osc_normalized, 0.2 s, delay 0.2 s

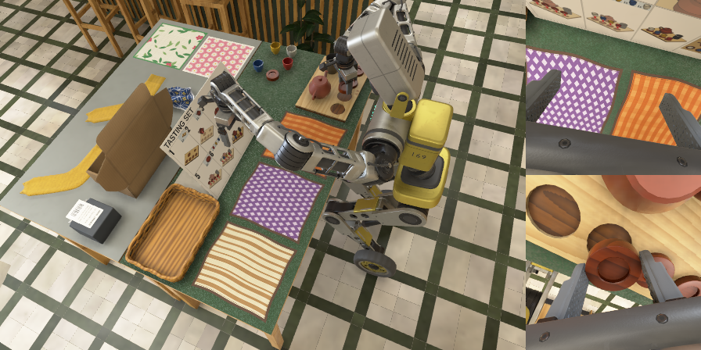R 265 -218 71, -8 -8 -99, 68 -73 0, 57. L 520 237 220, 0 0 -100, 0 -100 0, 110. Base. Camera 34 868 1186, 29 -44 -85, -91 -40 -10

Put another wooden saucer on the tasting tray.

[-0.007, 0.011, -0.086, 0.000, 0.000, 0.000, 0.04, 0.000, 0.000, 0.000, 0.000, 0.000, 0.000, -1.00, 0.000, 0.000, 0.000]
